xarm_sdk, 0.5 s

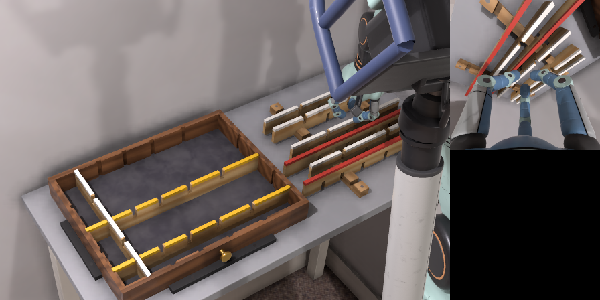R 411 -186 135, 22 -8 -97, 97 16 20, 21, tips 0 -18 146, 16 9 146, -16 9 146. Base. Camera -369 746 1137, 57 -44 -69, -58 -81 3
arm.set_servo_cartesian([411.3, -186.3, 135.2, 168.2, 6.6, 98.1])
arm.set_gripper_position(124)
arm.move_thumb(0.0, -18.1, 146.4)
arm.move_index(15.8, 9.3, 146.1)
arm.move_middle(-16.1, 9.5, 146.5)
base.move(0.0, 0.0, 0.0)

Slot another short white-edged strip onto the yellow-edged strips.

arm.set_servo_cartesian([393.3, -266.0, 83.8, 179.5, 0.3, 87.7])
arm.set_gripper_position(125)
arm.move_thumb(0.0, -18.7, 147.1)
arm.move_index(15.8, 9.4, 146.0)
arm.move_middle(-16.5, 9.9, 146.6)
base.move(-0.1, 0.0, 0.0)
